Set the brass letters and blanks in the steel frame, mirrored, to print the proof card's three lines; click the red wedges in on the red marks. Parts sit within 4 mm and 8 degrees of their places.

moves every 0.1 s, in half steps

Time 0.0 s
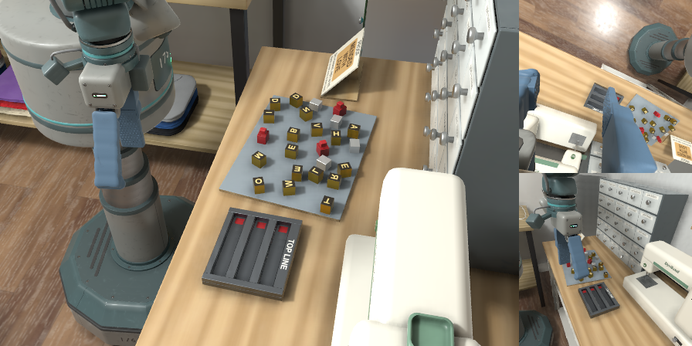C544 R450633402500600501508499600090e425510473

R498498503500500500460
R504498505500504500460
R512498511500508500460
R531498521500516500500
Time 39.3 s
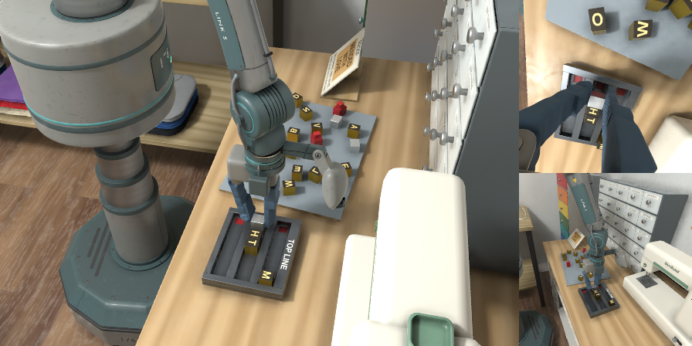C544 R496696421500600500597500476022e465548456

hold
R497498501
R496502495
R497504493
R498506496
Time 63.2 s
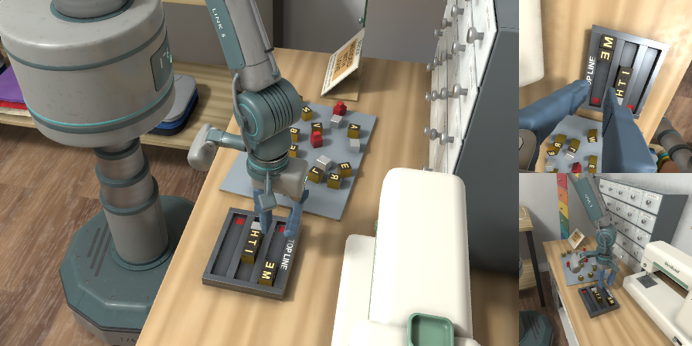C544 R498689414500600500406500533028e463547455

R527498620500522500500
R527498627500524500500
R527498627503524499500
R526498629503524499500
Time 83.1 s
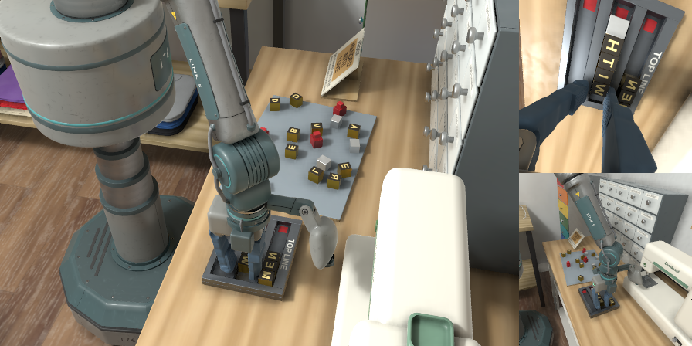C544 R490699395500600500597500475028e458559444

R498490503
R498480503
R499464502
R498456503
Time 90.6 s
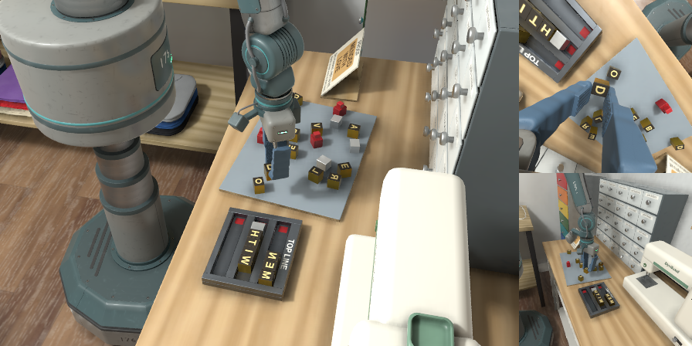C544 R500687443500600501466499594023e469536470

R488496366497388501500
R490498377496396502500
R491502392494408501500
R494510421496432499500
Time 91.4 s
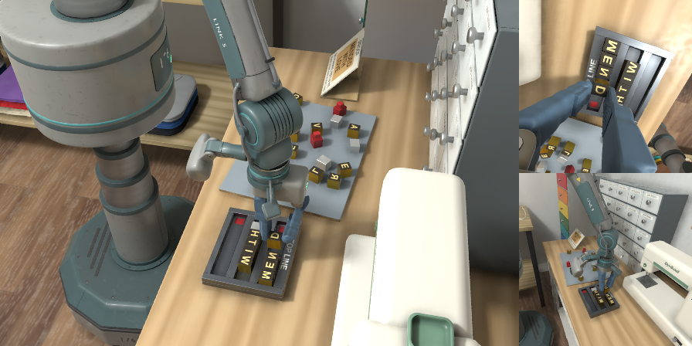C544 R498693410500600500403499525023e463551453

R499514504
R498506503
hold
hold
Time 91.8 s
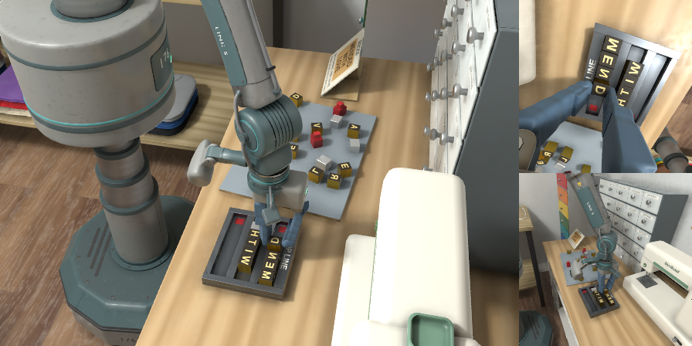C544 R498695410500600500403500525023e464552452

R499496502
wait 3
R499496504
hold
hold
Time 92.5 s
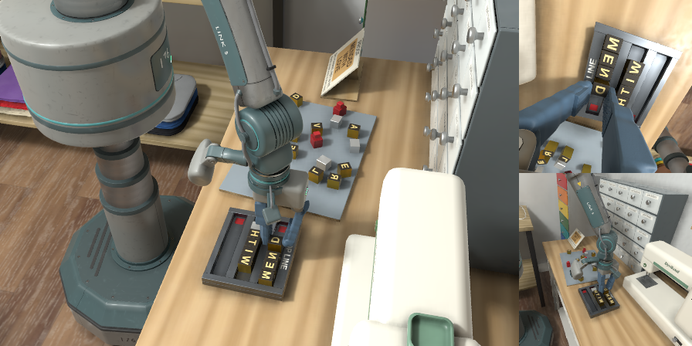C544 R498695410500600500403500525023e464552453

hold
R497496501
R497498498
R496502495500498500500
R497506498
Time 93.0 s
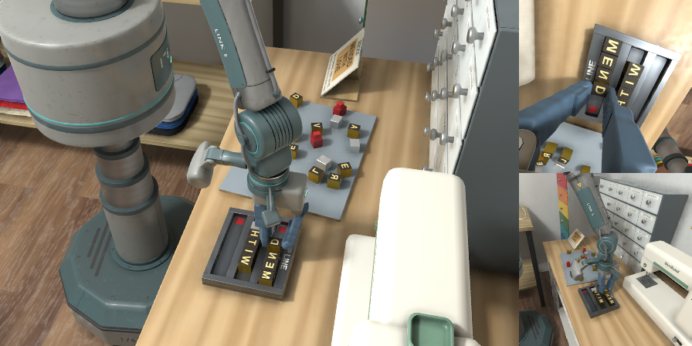C544 R498696409500600500403500524023e464553452

R497506501
R499506502
R499508502
R499508502
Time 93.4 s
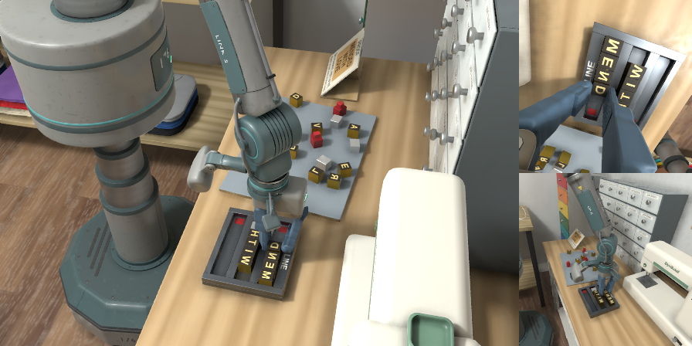C544 R498698409500600500403500524023e464554451

R499506502
hold
hold
R499500502498500499510
R499500502498500499505
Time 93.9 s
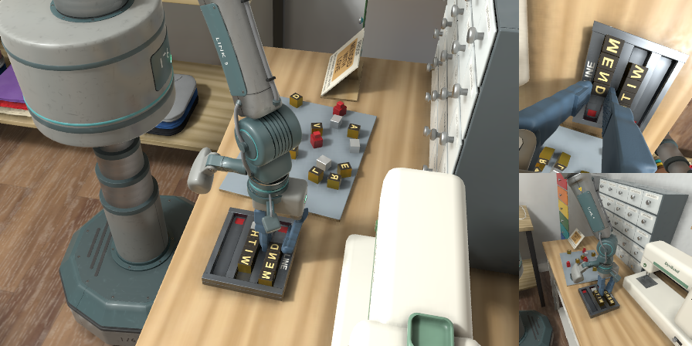C544 R498699409500600500403500524023e465555451

hold
R499498502500500500500
hold
hold
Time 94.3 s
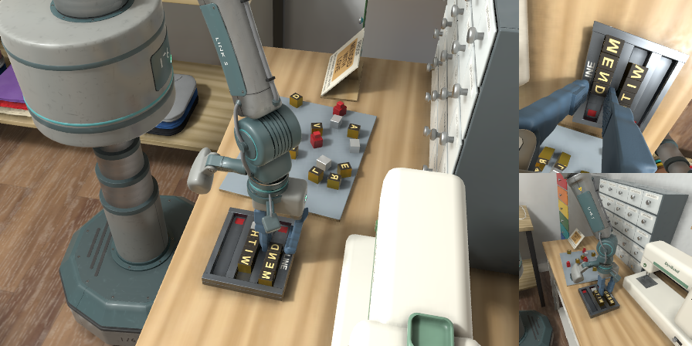C544 R498699409500600500403500524028e465555451

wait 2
R496490502
R496480502
R499466502
R501458503500502500500
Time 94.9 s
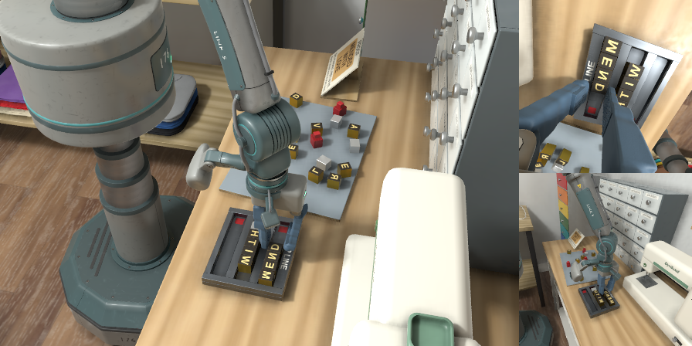C544 R498696409500600500403500524028e464552452

R501460506500514500500
R504470512500528500500
R511482520500550500500
R518492527500572500500
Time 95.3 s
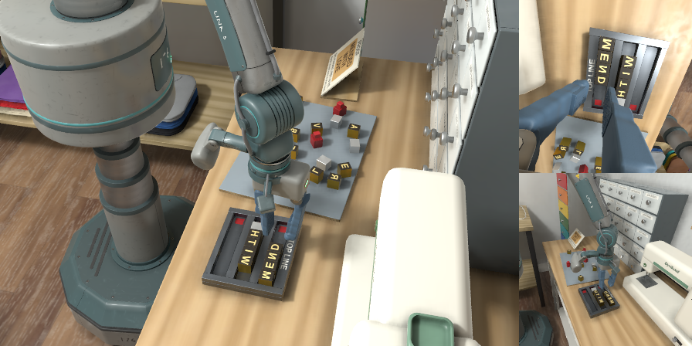C544 R499690411500600500410500543028e463548455

R522496535501594498500
R528496541501606498500
R529496542501614498500
R533498544501616498500
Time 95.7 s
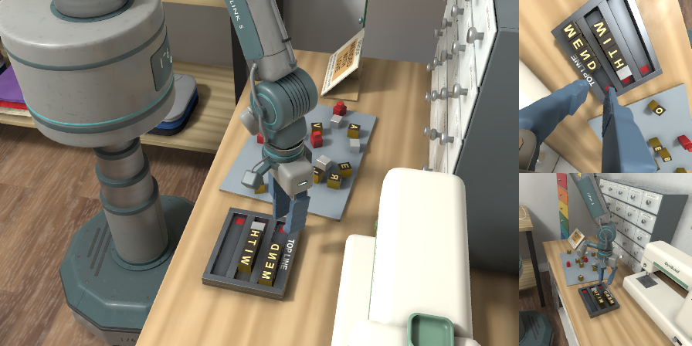C544 R505689419500600500463500593028e467547459

R533498544501616498500
R534496545501614498500
R534496545501614498500
R537498545501616498500
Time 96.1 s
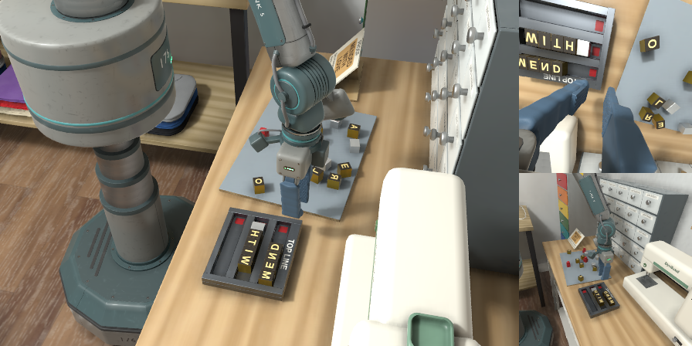C544 R512689428500600500544500590028e472546464

R537498545501616498500
R537498545501616498500
R539496546501614498500
R542496545501614498500
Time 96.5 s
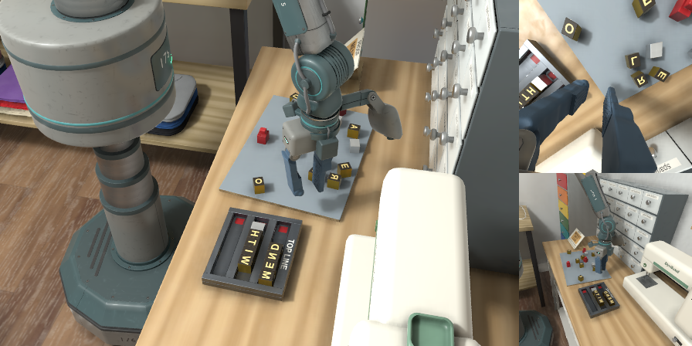C544 R520690437500600500596500526028e477546470

R540496544500616500500
R540498544500616500500
R543498544499614497500
R541500543499614497500
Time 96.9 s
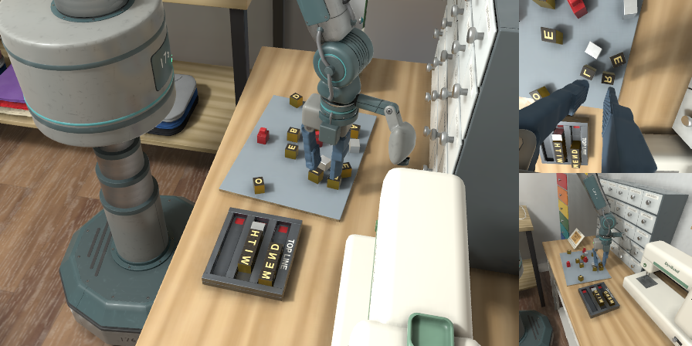C544 R529690446500600500584501446028e482547476

R539502539500606500500
R535506534500592500500
R526510525500568500500
R514512519500546500500
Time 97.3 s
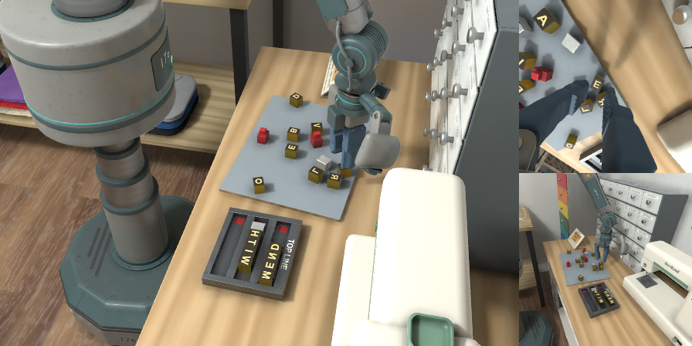C544 R536691453500600500532500405028e486550480

R508508510500524500500
R502502504499510497500
R499500502
R496498502500500500500
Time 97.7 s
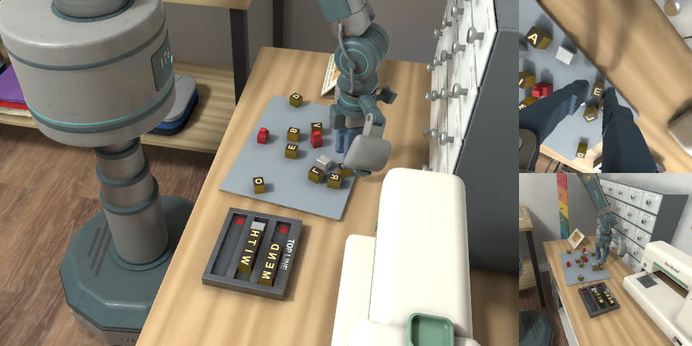C544 R537693454500600500521500402028e487551481

hold
hold
R499512504500498500496
R501526506
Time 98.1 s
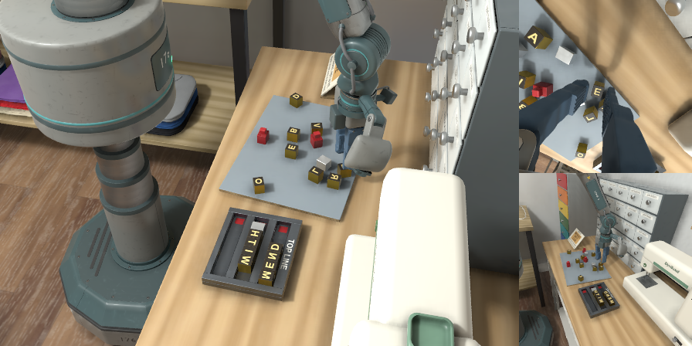C544 R537694454500600500521500402028e488552481

R499532504
R498524503
R498516503
R498506503
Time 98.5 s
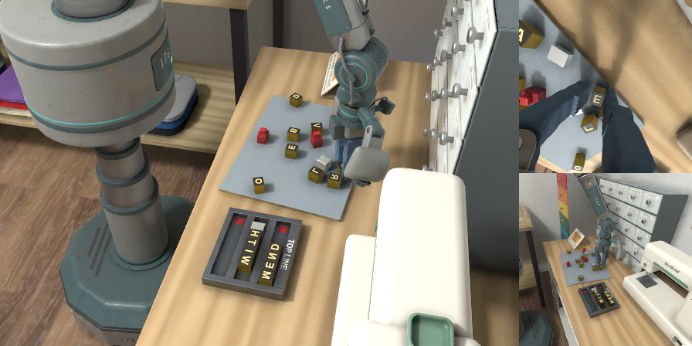C544 R537700455500600500522500402024e490557480

hold
R498498503
hold
hold
R499498502500500500476
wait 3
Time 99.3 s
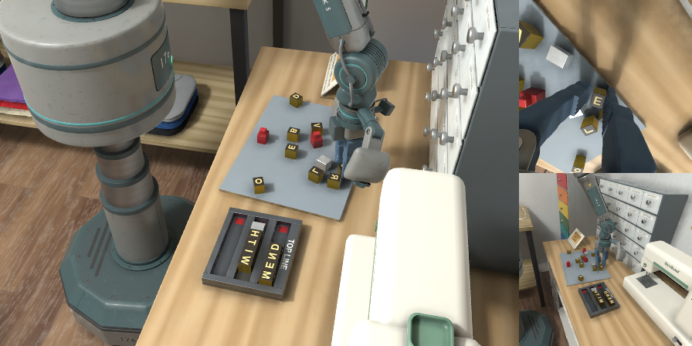C544 R537701455500600500522500402024e490557480

hold
hold
hold
hold
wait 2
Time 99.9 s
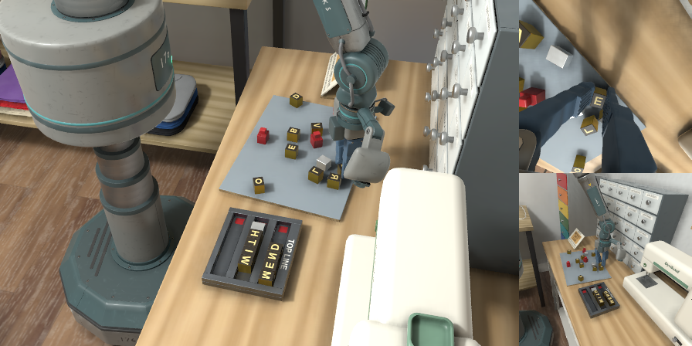C544 R537701455500600500522500402019e490557480

R499484502
R499470502
R499452502
R494442501
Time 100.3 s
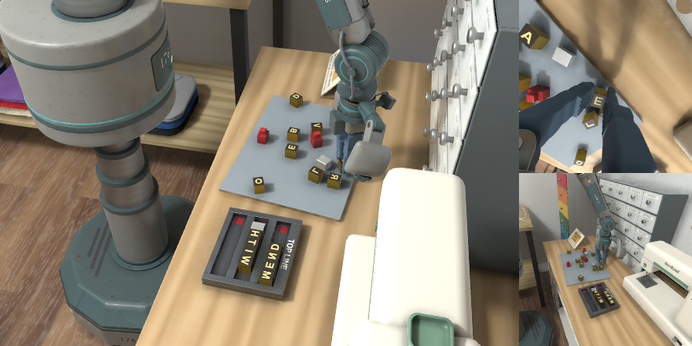C544 R537696455500600500522500402019e488553481

R486444500
R473458496
R448476491
R424490487
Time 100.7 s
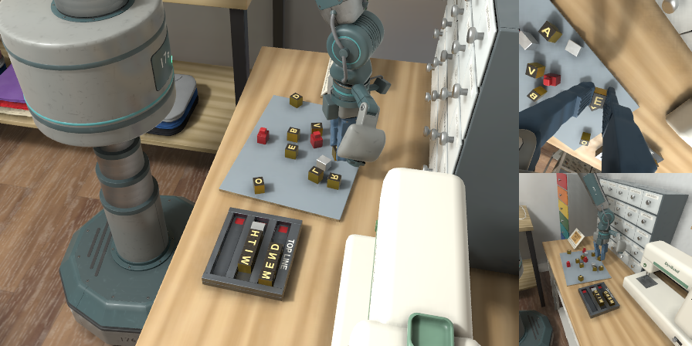C544 R532687454500600500522500402019e483545481

R409496484
R408498483
R424500487
R445506492
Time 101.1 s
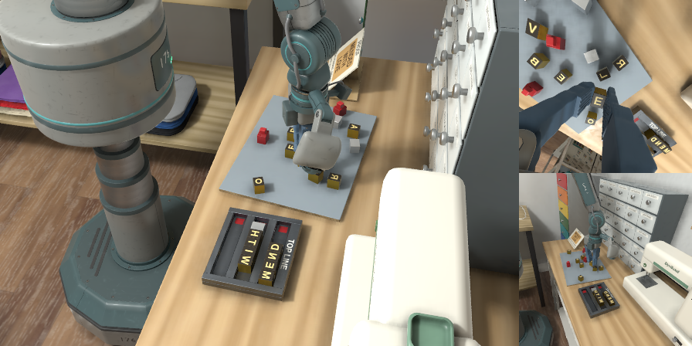C544 R514687450500600501522500402019e476539476

R472516498
R490528500
R497538501
R499538502
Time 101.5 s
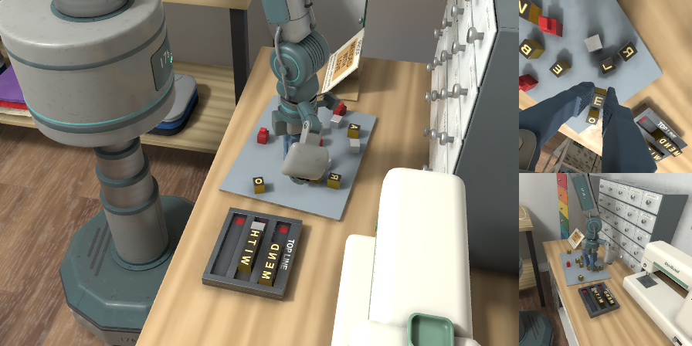C544 R511693449499600501522501402019e477543473

R499528502
R498516503
hold
R499500502
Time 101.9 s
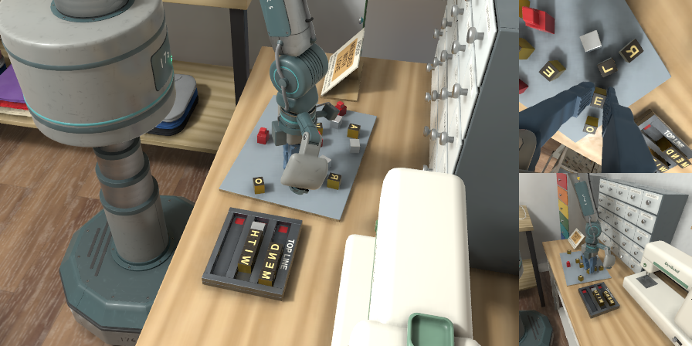C544 R511698449500600500522500402019e479547472

hold
hold
hold
R499500502
R499506502
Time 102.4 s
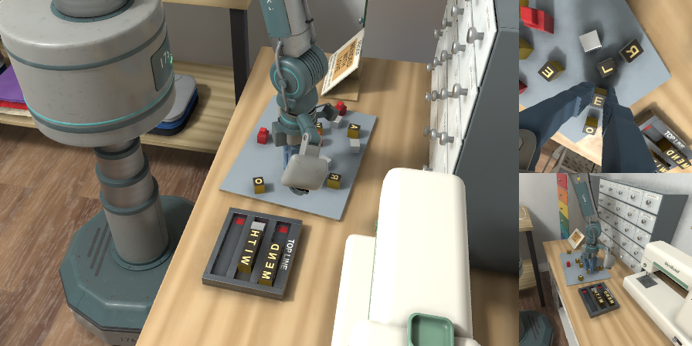C544 R511699449500600500522501402019e479547472

R497510501
R497508501
hold
R498498503
hold
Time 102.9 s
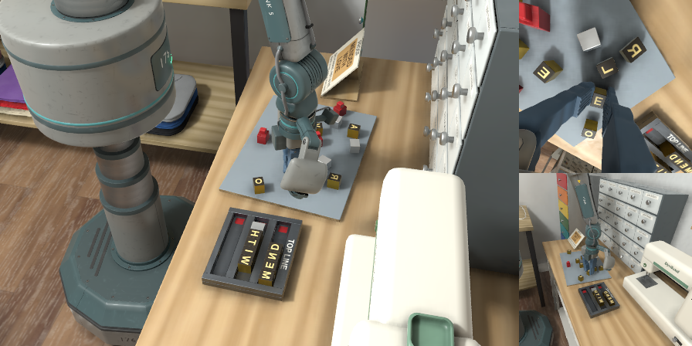C544 R511700449500600500522500402019e480548471

R499496502
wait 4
R499498502498500499510
R499498502498500499509
R499496502500500500500
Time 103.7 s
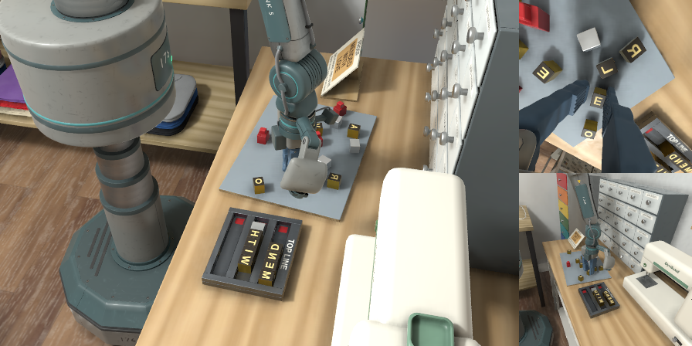C544 R511700449500600500522500402028e480548471

hold
hold
hold
R499488502
R499476502
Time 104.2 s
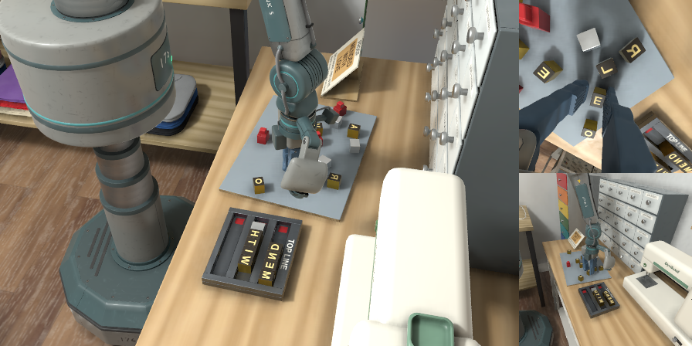C544 R511700449500600500522500402028e479548471

R498462503
R498454503500498500500
R499456502500488500500
R500464500500474500500
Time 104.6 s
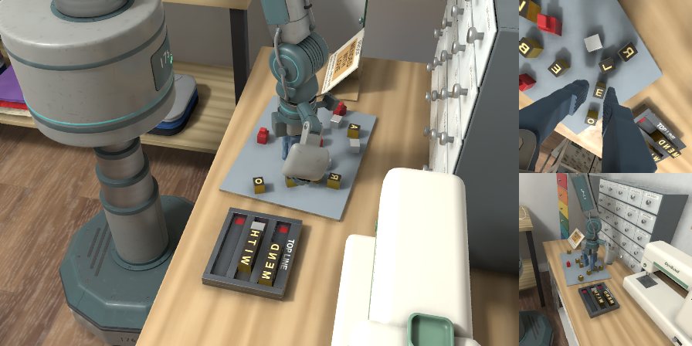C544 R511692449500600500525500403028e476542474

R499480502500454500500
R501492503500434500500
R503498502500416500500
R503498502500402500500
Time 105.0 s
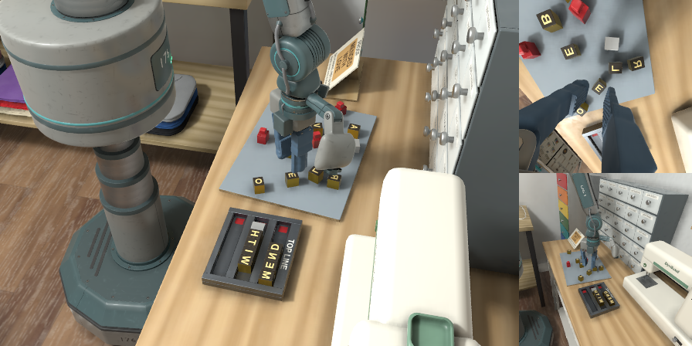C544 R511689449500600500565500424028e476540474

R503498502500396500500
R502500504498398499500
R502504504498406499500
R502508504500416500500
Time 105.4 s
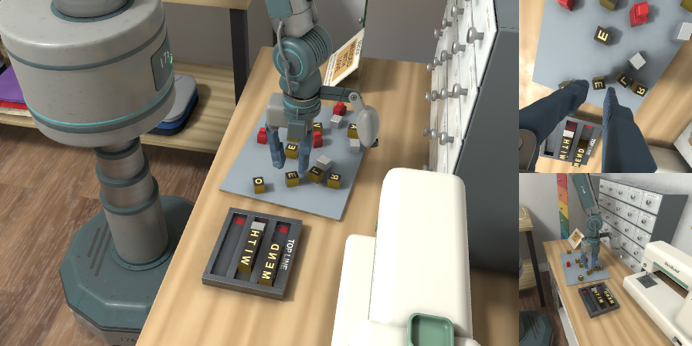C544 R512690449500600500599500487028e476541475

R502510501500436500500
R501510503500458500500
R499506502500478500500
R499502502
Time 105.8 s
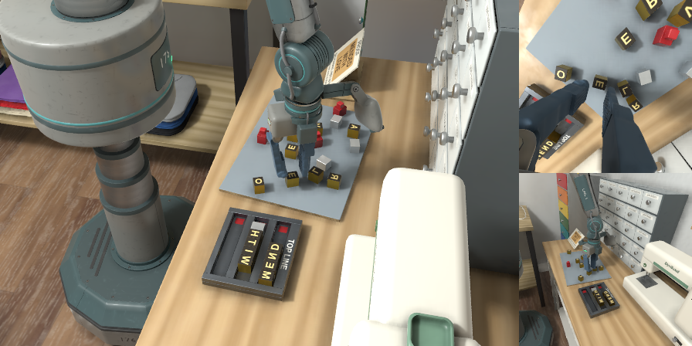C544 R513693449500600500598500522028e478543474

hold
hold
R499498502
hold
R499500502
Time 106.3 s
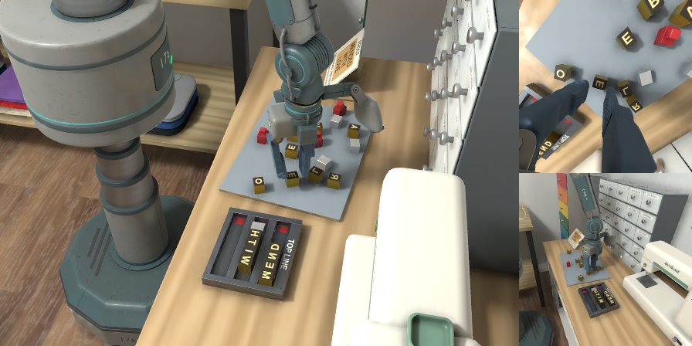C544 R513693449500600500598500522028e478543474

R499510502
R498524499498498499500
R498528499
R497524501
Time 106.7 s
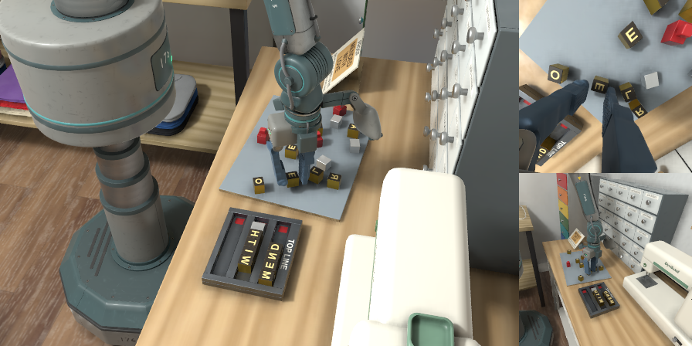C544 R513698449500600500597500523028e479547473

R496514502
R496506502
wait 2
R499498502
hold
R499498502500500500472
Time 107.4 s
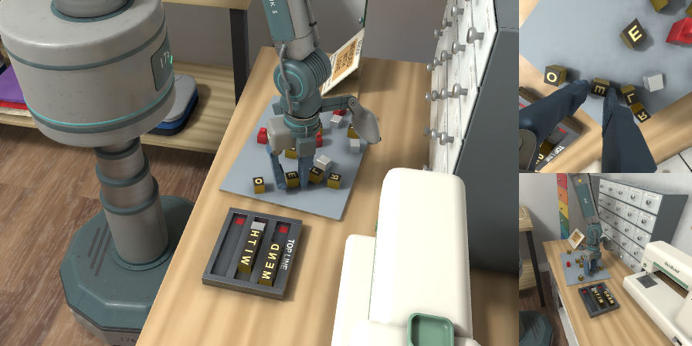C544 R512700449500600500597500523028e480548472

hold
hold
hold
hold
hold
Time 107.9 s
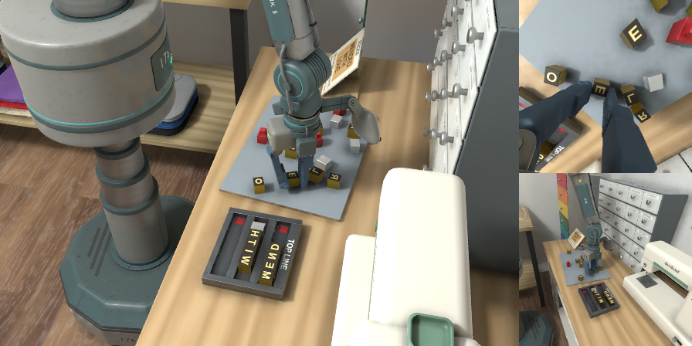C544 R512700449500600500597500523023e480549472

R498486503
R498472503
R499452502
R498440499500498500500
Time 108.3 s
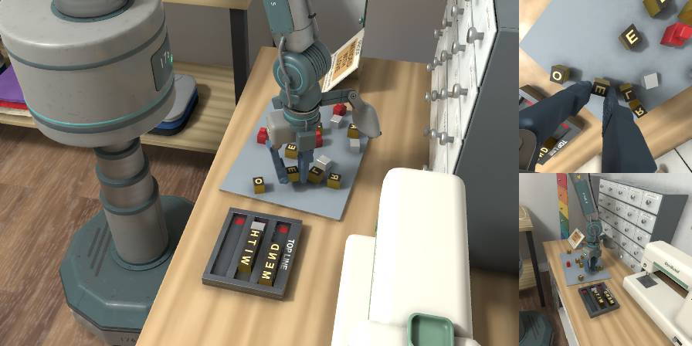C544 R512695449500600500597500523023e478545473

R496444495500488500500
R494458491502476501500
R491478482502454501500
R488490472500434500500
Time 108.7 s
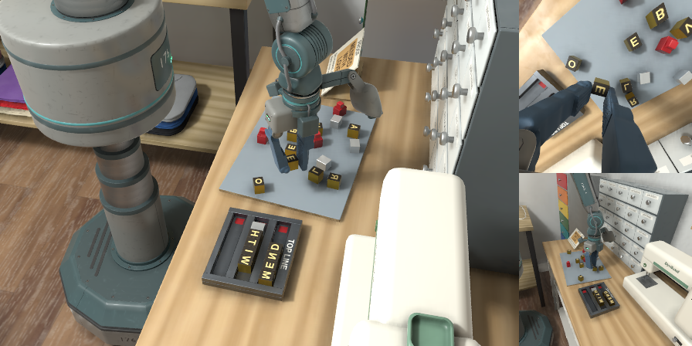C544 R512687447500600500592500540023e474539474

R482496463500416500500
R479496459499404502500
R479496456499396502500
R482496456497394501500
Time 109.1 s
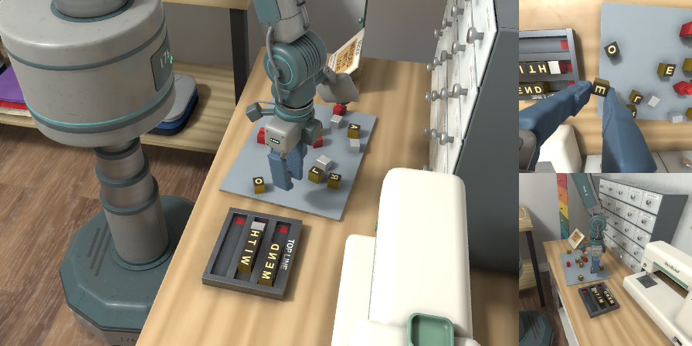C544 R508687438500600500546500589023e471540469

R480498455500396500500
R480498455499396502500
R480498455499396502500
R479496456497396501500
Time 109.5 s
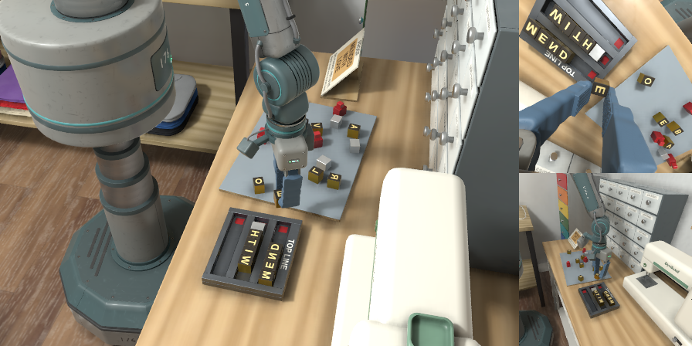C544 R504687428500600500472500596023e468542464

R479496456499396502500
R479496456499396502500
R483498462499406502500
R484504467497422501500
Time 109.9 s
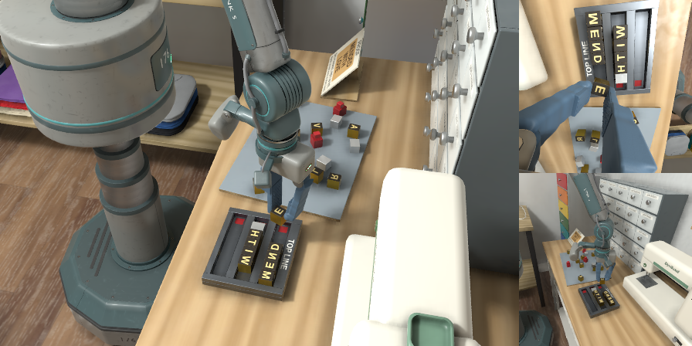C544 R501687419500600501415499552023e465544459

R489512478497444501500
R492520487500464500500
R496526495500482500500
R497528501
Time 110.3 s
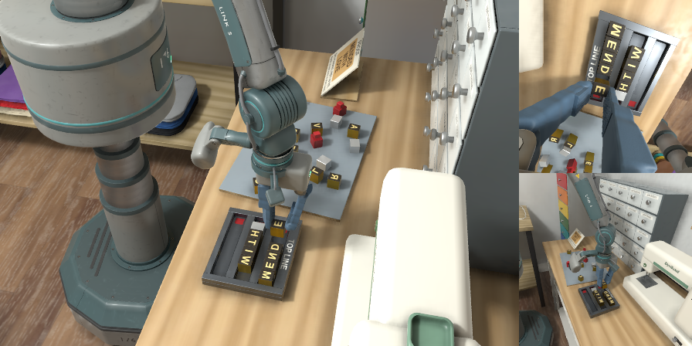C544 R499691415499600501403499525023e465548456

R499520502
R499512502498500499500
hold
hold
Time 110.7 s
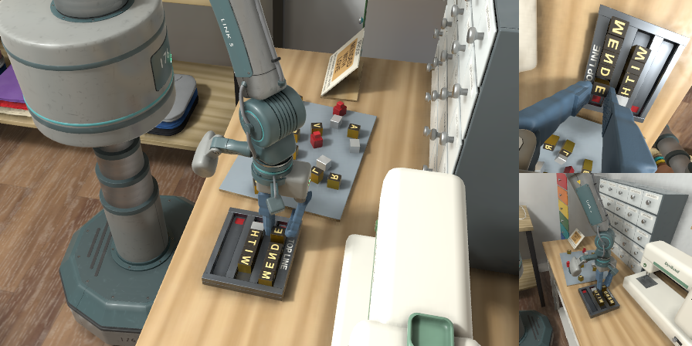C544 R499695415500600500403500524023e466550455

hold
R497498501
R498500496
R496504495
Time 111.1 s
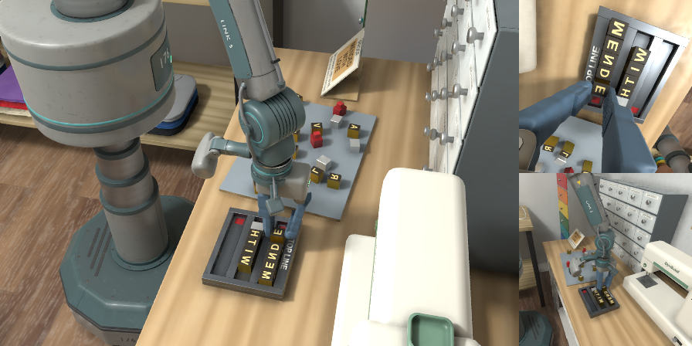C544 R499695414500600500403500524023e466551455

R497506498
R496508502
R499508502
R499508502
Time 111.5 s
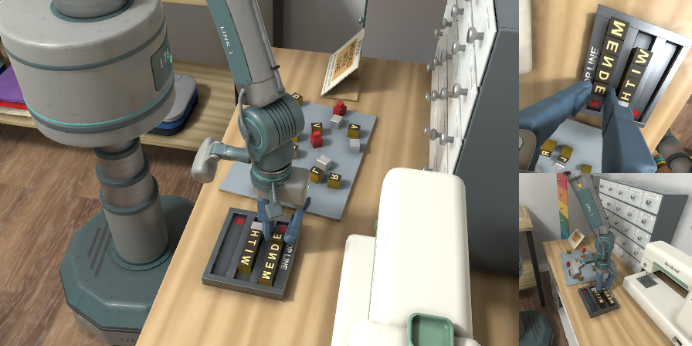C544 R499698414500600500403500524023e466553454

R499508502
R499504502
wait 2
R499500502500500500510
R499498502500500500505
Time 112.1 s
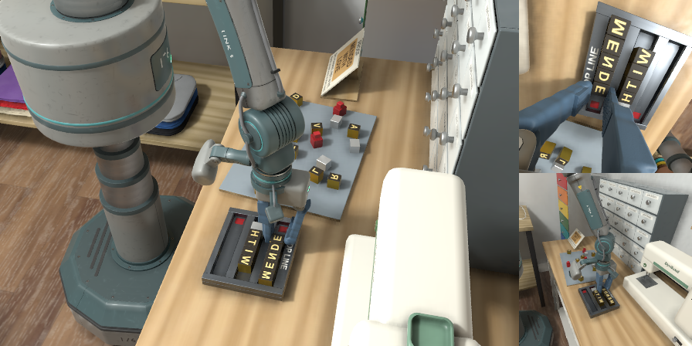C544 R499699414500600500403500524023e466554453

hold
hold
hold
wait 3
R499490502
